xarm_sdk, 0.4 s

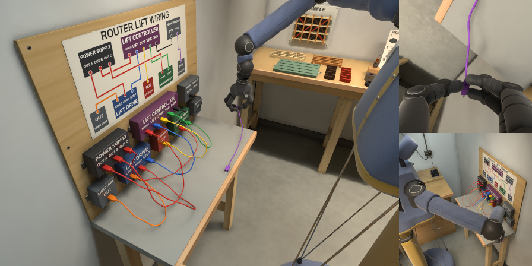R 635 -494 75, 12 -18 -98, 85 53 1, 6, tips 0 -16 160, 15 10 161, -15 15 161. Base. Camera 331 683 768, 33 -74 -58, -91 -41 0
arm.set_servo_cartesian([635.0, -494.4, 75.5, 179.7, 12.4, 121.8])
arm.set_gripper_position(32)
arm.move_thumb(0.0, -16.0, 159.9)
arm.move_index(15.2, 9.7, 160.5)
arm.move_middle(-15.2, 14.7, 160.9)
base.move(0.0, 0.0, 0.0)

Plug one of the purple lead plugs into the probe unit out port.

arm.set_servo_cartesian([665.6, -456.9, 85.2, 179.3, 12.5, 139.8])
arm.set_gripper_position(2)
arm.move_thumb(0.0, 11.0, 138.9)
arm.move_index(15.2, -13.3, 145.5)
arm.move_middle(-15.2, -9.3, 145.9)
base.move(0.1, 0.0, 0.0)
